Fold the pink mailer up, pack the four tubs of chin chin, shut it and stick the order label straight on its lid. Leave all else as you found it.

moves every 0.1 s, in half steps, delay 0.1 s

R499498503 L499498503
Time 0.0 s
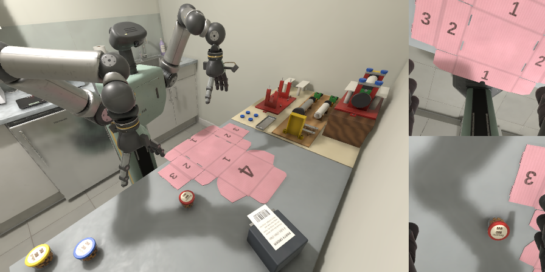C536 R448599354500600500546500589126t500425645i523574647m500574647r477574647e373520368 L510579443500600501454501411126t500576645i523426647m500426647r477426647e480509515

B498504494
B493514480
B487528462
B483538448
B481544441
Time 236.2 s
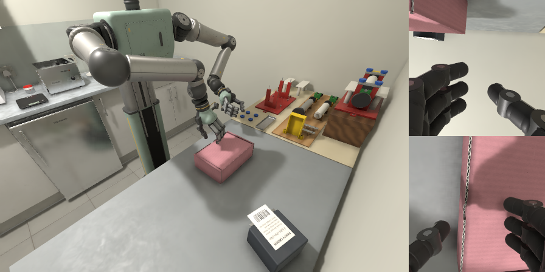C536 R507620417526596492579475444057t500462644i523536646m500537646r477538647e435529377 L540608455542526413590502544020t500521645i523482647m500483647r477482647e537552575

R524476416478516484500t500512500i500489500m500488500r500489500 L506486486529522494500t500494500i500506500m500506500r500506500
R528482406476518481500t500505500i500495500m500495500r500489500 L506488486529522494500t500494500i500505500r500505500
R529486408475516479500t500505500i500495500m500495500r500495500e491488496 L506490486529522496500t500494500
R528488406474516480500t500503500m500497500r500495500 L506488486529522496500t500495498i500503499m500503499r500503499
R528490406474518480500t500504499r500499499 L506486486529522494500t500498500i500501500m500500499r500501500
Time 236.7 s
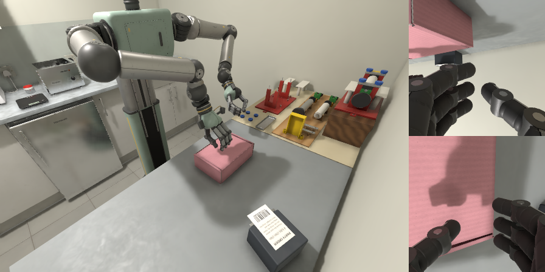C536 R514615394538587469565451442035t500473645i523525646m500525647r477526647e432525375 L542606451526547416596488523006t500513645i523489647m500490647r477489647e538539580

R527498409476518481500t500501500i500499500r500499500e488538495 L503488485529522494500t500499500
R528504411476516481500t500503500i500499500m500498500r500498500e480562492 L503492480529522496500m500499500
R528510406475516479500t500507498i500496499m500496499r500496499e478568496 L504494478531522495500
R527514405475516479500t500501500i500499500m500499500r500499500e487546500 L505494475530522493500
R526516407475518479500t500498500i500501500m500501500e504524507 L504494473529522494500
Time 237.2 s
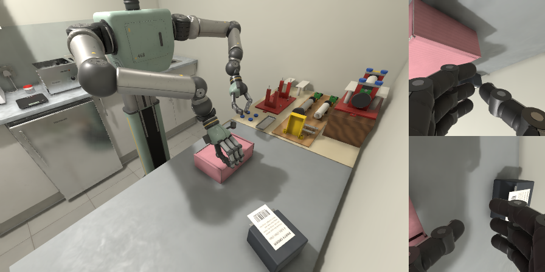C536 R523615367545570444545428446026t500478644i523521646m500521646r477522646e428535374 L543604446513567427598479498004t500512645i523490647m500490646r477490647e543533574

R530518410474518480500t500497501e522516516 L504496473529522494500
R531522412474516480500e532514522 L503500471529520494500
R528518415476514481500e536514526 L503500467529520494500
R515508447486508487500 L504502464530522493500
R503500485 L503504462530522493500e518478396
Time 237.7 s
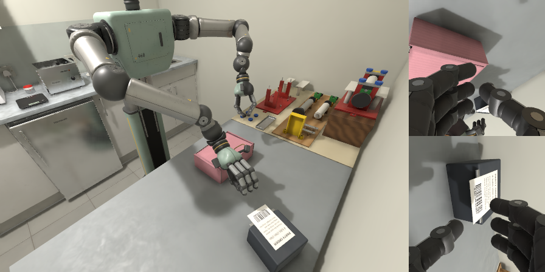C536 R531620342544547424524412459029t500476645i523523646m500523646r477523646e433540378 L546604439505584445593476473004t500512645i523490647m500490646r477490647e551530554

L501502463529520494500e511474395
R497498504 L499502464529520494500
L501506463529522494500
L503506462529522494500
L503506462530522493500
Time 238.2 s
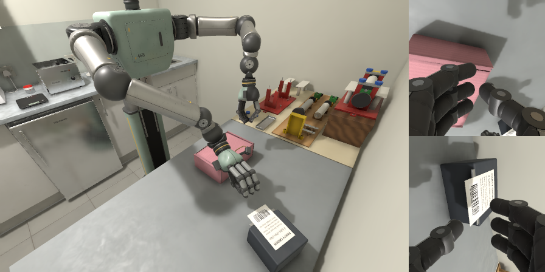C536 R531620342544546423522411459030t500476645i523523646m500523646r477523646e434540379 L547606429502595469584482448004t500512645i523490647m500490646r477490647e553524526

L500504462529520494500e471470384
L500504462529520494500e460460384
L503504467526520493500e452464390
L501500481515512494500
L499496494
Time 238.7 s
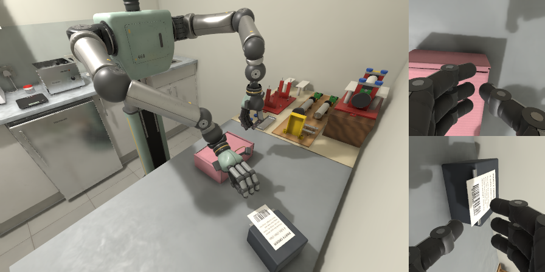C536 R531620342545547424522412459030t500476645i523523646m500523646r477523646e434541378 L549608419504600494571493430004t500512645i523490647m500490646r477490647e544515496

hold
L500500504500500500500
L499498503
hold
hold
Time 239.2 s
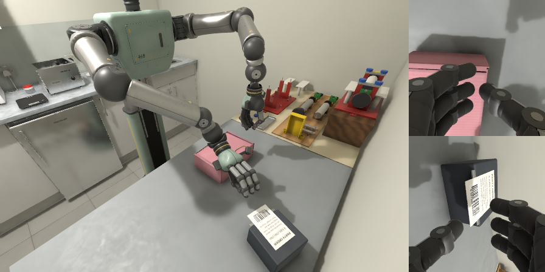C536 R531620342545547424523411459030t500476645i523523646m500523646r477523646e434541378 L549608419504600495571493430004t500512645i523490647m500490646r477490647e543515493

hold
R498498501
hold
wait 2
R508532485494502497500t500501500i500499500m500499500r500499500
R520560469487502493500i500501500m500499500r500500501
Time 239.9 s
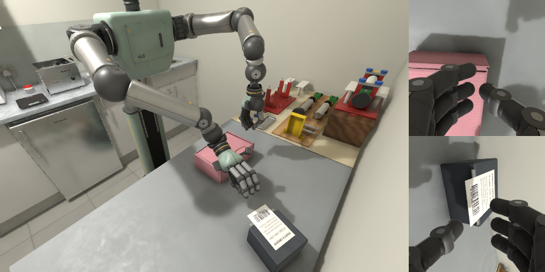C536 R532621341545546423522411460030t500476645i523523646m500523646r477523646e434541378 L549608419504600495571493430004t500512645i523490647m500490646r477490647e543514493

R523546470488500495500t500504499i500499500m500498500r500498500
R517516473491500496500t500501500m500499500r500499500
R512502476i500500501
R509500477496500497500t500504499i500498499m500498499r500497499
R506500486t500500501i500499500m500499500r500498500
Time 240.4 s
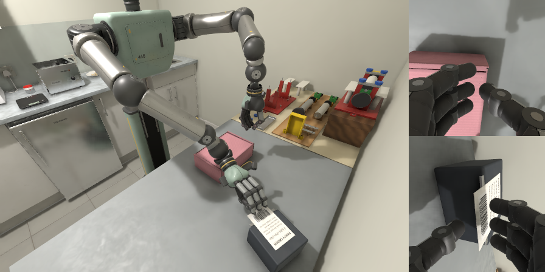C536 R537629333545538419518408467026t500478644i523523647m500521646r477522647e440550387 L549608419504600495571493430004t500512645i523490647m500490646r477490647e543514493

Rt500500501r500499500
Rt500503499i500497500m500498500r500498500
Rt500502500i500498500m500498500
Rt500505500i500496500m500496500r500495500
Ri500496500m500496500
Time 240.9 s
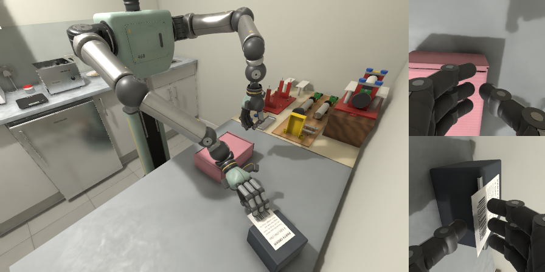C536 R538630331545537419518407467021t500480644i523520646m500519646r477519646e442551388 L549608419504600495571493430004t500512645i523490647m500490646r477490647e543514493

Rt500504500i500496500m500496500r500496500
Rt500504500i500496500m500496500r500495500
Rt500504500i500496500m500496500
Rt500504500i500496500m500496500r500495500
Rt500504500i500496500m500496500r500495500
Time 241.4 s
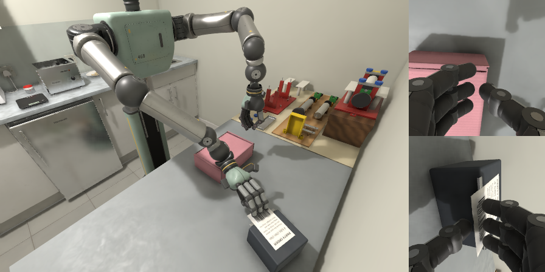C536 R538630331545537419518407467010t500486645i523514646m500513646r477512646e442551388 L549608419504600495571493430004t500512645i523490647m500490646r477490647e543514493

Rt500504500i500496500m500496500r500495500
Rt500504500i500496500m500496500r500495500
Rt500504500i500496500m500496500r500500499
R496498502t500504500i500496500m500496500r500501499
Rt500505500i500495500m500501500
Rt500503498i500499499m500499499r500497499
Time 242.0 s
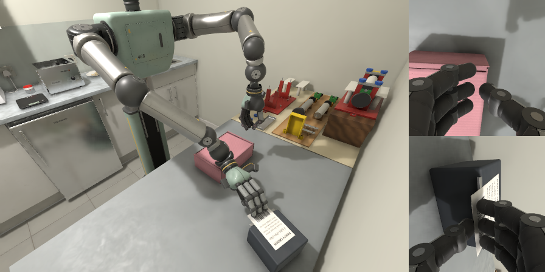C536 R538630331546537419518407468001t500490645i523509647m500509647r477509646e441551388 L549608419504600495571493430004t500512645i523490647m500490646r477490647e543514493

Rt500506497i500497498m500496498r500495499
Rt500510495i500495497m500493497r500493498
hold
Ri500495498m500494498
hold
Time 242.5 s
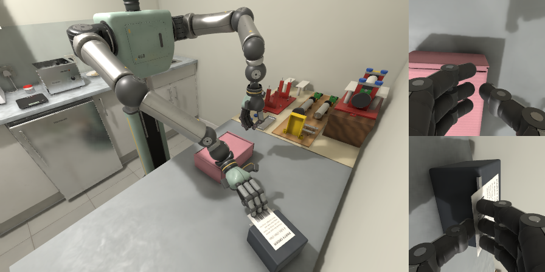C536 R538630331545537419518407468000t500492645i523508646m500508646r477508646e441551388 L549608419504600495571493430004t500512645i523490647m500490646r477490647e543514493

hold
Ri500495498
hold
hold
hold
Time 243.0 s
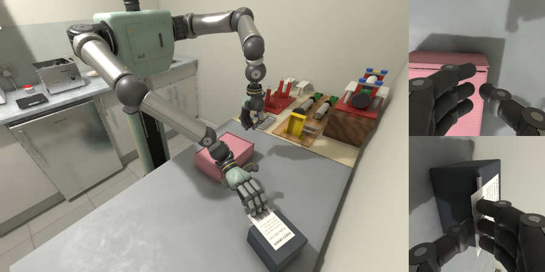C536 R538630331545537419518407468000t500492645i523508646m500508646r477508646e442551388 L549608419504600495571493430004t500512645i523490647m500490646r477490647e543515493

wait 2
R498484501504498500500
R497468499508498503500 Le495494491
R499448498506500503500
R499434498506500503500 Le494488492
R500422496506500503500t500506497m500494498
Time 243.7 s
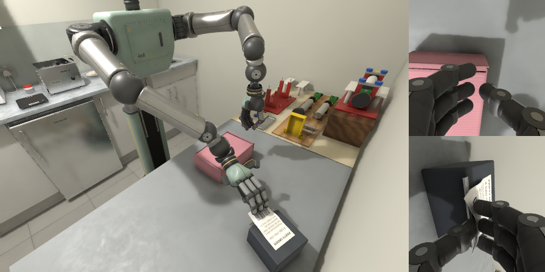C536 R538624331545541421519409464000t500494644i523505645m500508646r477504645e440546385 L549608419504600495571493430004t500512645i523490647m500490646r477490647e542513493

R502418495m500493497r500498500
R503420496504500503500i500499500m500492497
R499426503506500503500e492464489 L499500503
R491440523505498502500i500499500e487470489
R483462549504496503500r500499500e485484488
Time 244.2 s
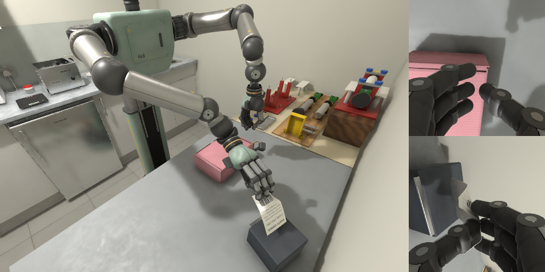C536 R538603330544546423522411460000t500495644i523503644m500508647r477502645e434534378 L549608419504600495571494430004t500512645i523490647m500490646r477490647e542512493

R475482574502494504500e485496488
R471492592501492502500m500491497e485504488
R469500600503490501500 L499498503
R469502600503490501500e479538495
R470500602504492503500e485556501 L499498503
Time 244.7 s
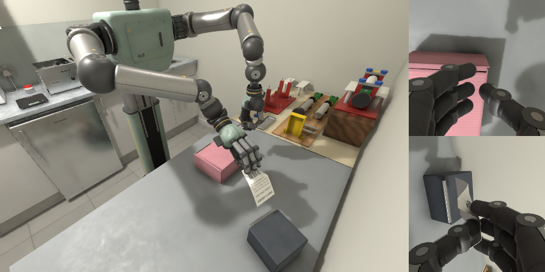C536 R532598350549549428527413459000t500495644i523503644m500508647r477501645e428533373 L549608420504600495571494430004t500512645i523490647m500490646r477490647e542512493

R469502600504492503500e487568509
R470502602501490502500e481586516
R469502604501490502500e484604531
R468500603503492501500e486616546
R470498602503492501500e481620559
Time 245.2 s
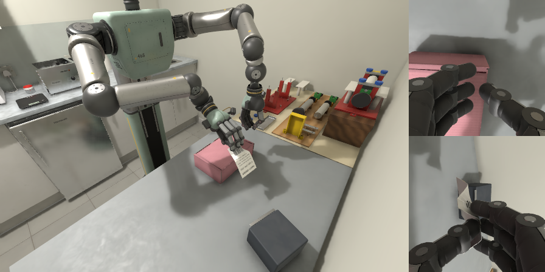C536 R524599378554552434532414460000t500495644i523503644m500508647r477501645e422555377 L549608420504600495571494430004t500512645i523490647m500490646r477490647e542512493

R469498600501492502500e480606565 L499498503
R468500603501490502500
R470498602501490502500
R472498594501492502500
R480500558
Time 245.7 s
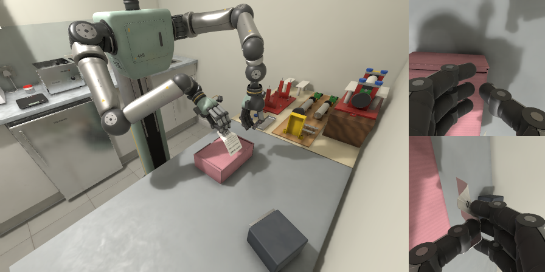C536 R516599405559554440537416461000t500495644i523503644m500508647r477501645e417584395 L549608420504600495571493430004t500512645i523490647m500490646r477490647e542512493

Rt500505498i500499500m500490496
R498498501 L498500501
hold
hold
hold
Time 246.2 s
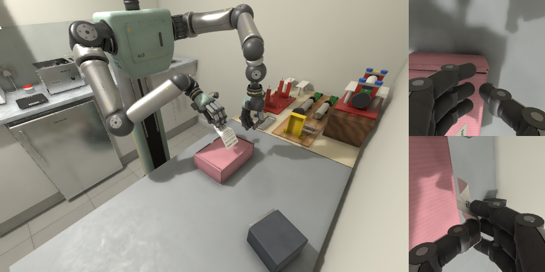C536 R514599412560555441538416461000t500494644i523502644m500508647r477501645e416588400 L550608420504600495571494430004t500512645i523490647m500490646r477490647e542512493

R498498505 L497496504
L497496504
hold
hold
R519532484500498500500
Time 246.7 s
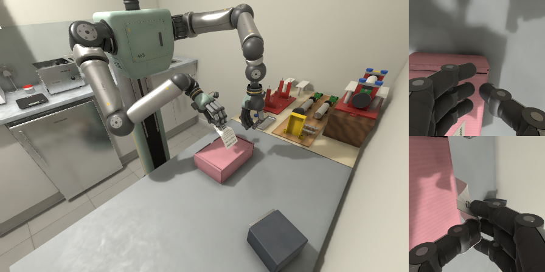C536 R514599412560555441538416461000t500494644i523502644m500508647r477501645e416588400 L549608420504600495571493430004t500512645i523490647m500490646r477490647e542512493

R533562467
R516558474
R490544498 L494500497
R478536518 L464506474
R474532523 L435514448501500497500
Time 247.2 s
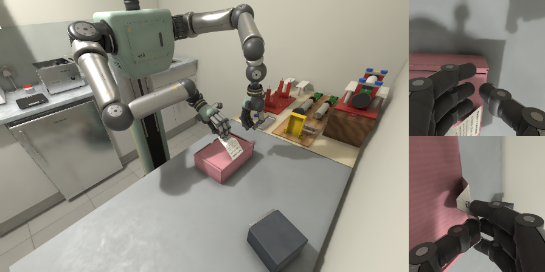C536 R518611408560554441538416462000t500494644i523502644m500508647r477501645e423573388 L549608420504600495571494430004t500512645i523490647m500490646r477490647e542512493

R474532520 L423520434
R479530516 L422520432
R483528515 L430524439
R484524517 L444528453
R490512512m500489495r500499500 L462538475
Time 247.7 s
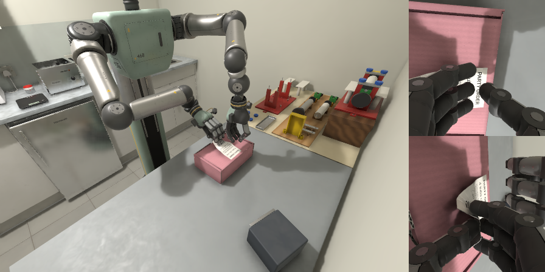C536 R512620413560554442538416461000t500494644i523502644m500508647r477501645e424572388 L531614403506600496571493430004t500512645i523490647m500490646r477490647e531517476

R497502506 L480542492
L492534502
L499520503
L501514502
L499512503
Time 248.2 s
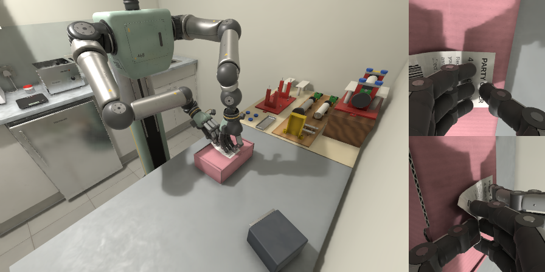C536 R511622415560554442538416462000t500494644i523502645m500508647r477501645e424572388 L525623399505600496571493430004t500512645i523490647m500490646r477490647e526524471

L497512504
L497512506
L497516508500498500500
L499518507
L499518507m500499501r500498501
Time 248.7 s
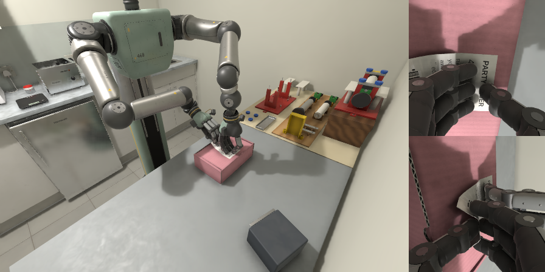C536 R511622415560554441538416462000t500494644i523502645m500508647r477501645e424572388 L525625400505600495571493430003t500512645i523491646m500491646r477491646e526525471

Rt500505498r500498499 Li500498501
hold
Lm500498501
Rt500504499m500491496r500499499 Li500497501r500497501
R500498500t500501500m500497499
R502496499500502500500t500499500m500501500r500501500 Lm500498502r500497502
R504494498i500501500 Lr500497502
R504494498501502502500t500499500i500502500m500501500r500502501 Li500497502m500498502
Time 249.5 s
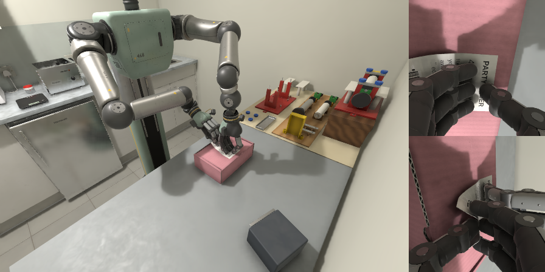C536 R511622415560554441538416461000t500494644i523502644m500508647r477501645e424572388 L525625400506600495571492430003t500512645i523491646m500491646r477491646e526525471

R503494501509500509500t500498500m500501500r500502500 Lt500499500m500497502r500496502
R504494503515500517500t500499500 Li500496502
R503494505520500521500t500495500i500504500m500504500r500504500
R503496505524500524500t500490500i500510501m500507500r500511501e452598597 Lr500495502
R502496504523498522500t500488500i500510502r500512502 Lm500496502
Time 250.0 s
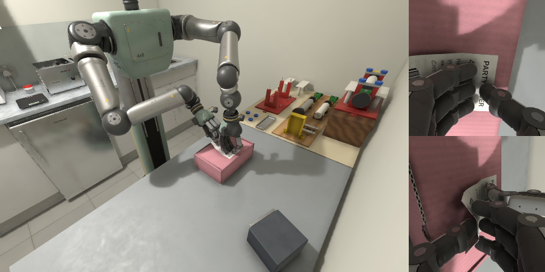C536 R511621414553567447547425453001t500492644i523504644m500510647r477503645e415586397 L525625400506600495571493430003t500512645i523491646m500491646r477491646e526525471

R499496503519500519500t500494500i500503502m500499500r500504502 Li500495502
R495496507515500517500t500494500i500503501m500500499r500504501
R489494510511500512500t500495499i500503500m500501499r500503500
R487492514506500508500t500491499i500507500m500505500r500507500 Lm500496502r500495502
R486492516505500504500
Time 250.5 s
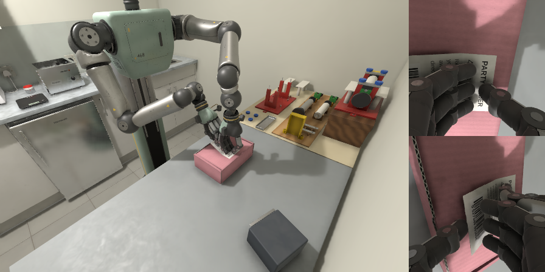C536 R511622415539583461558445441015t500482645i523513646m500514646r477513647e412602426 L525625400505600495571493430003t500511645i523489646m500490646r477490646e526525471

R491492514t500494500 L500520504m500497502r500496502
R498496505501500502500t500501500 Lt500501500
Rt500504501
Lr500495503
hold
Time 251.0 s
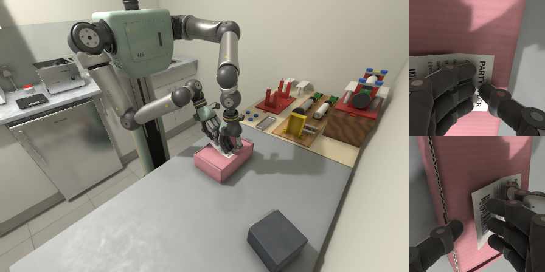C536 R508621417537585463560448439024t500477644i523519646m500518647r477519647e412604432 L525625400505600495571493430003t500511645i523490646m500491646r477490646e526525471

Lm500495503
R501500497
R503500496
Lr500495503
R502500499 Li500496502
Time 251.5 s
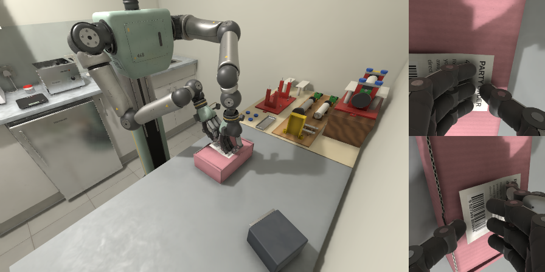C536 R509621417537585463560448439022t500479645i523519647m500518647r477519647e413604432 L525625400505600495571493430004t500512645i523490646m500491646r477490646e526525471

hold
hold
Lm500494502
Re491500482
Re483498468
Re482498466
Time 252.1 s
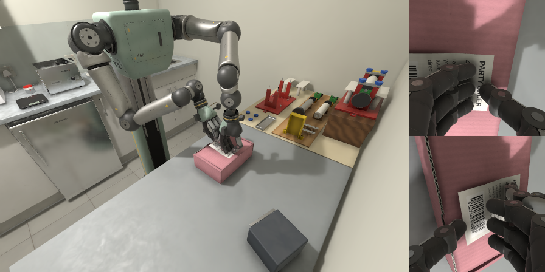C536 R509621417537585463560448439022t500479645i523519647m500518647r477519647e412604430 L525625400505600495571493430004t500512645i523490646m500491646r477490647e526525471

Re483496468 Lm500494503
Re484496470 Lr500494503
Re487496471
Re489494474
R500500500e492492475
